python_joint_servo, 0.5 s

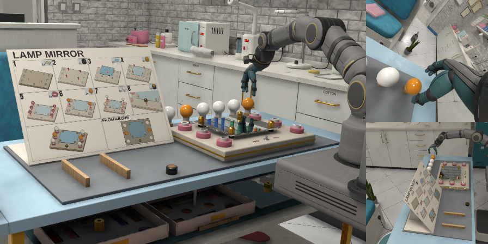R joints 19 55 3 49 -4 39 3, 682 -183 949, 0 0 -100, 95 -32 -1, 65, tips 12 1 105, 20 78 105, 5 78 105. Torso joints 537. Base. Camera -549 951 1234, 80 -55 -24, -56 -83 4
arm.servo_j([0.327, 0.964, 0.052, 0.852, -0.076, 0.686, 0.056])
arm.gripper.move(0.065)
arm.move_thumb(0.012, 0.001, 0.105)
arm.move_index(0.020, 0.078, 0.105)
arm.move_middle(0.005, 0.078, 0.105)
torso.move(0.537)
base.move(0.000, 0.000, 0.000)

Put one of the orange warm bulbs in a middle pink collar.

arm.servo_j([0.325, 0.997, 0.047, 0.887, -0.078, 0.613, 0.061])
arm.gripper.move(0.057)
arm.move_thumb(0.013, 0.005, 0.105)
arm.move_index(0.020, 0.074, 0.105)
arm.move_middle(0.005, 0.073, 0.105)
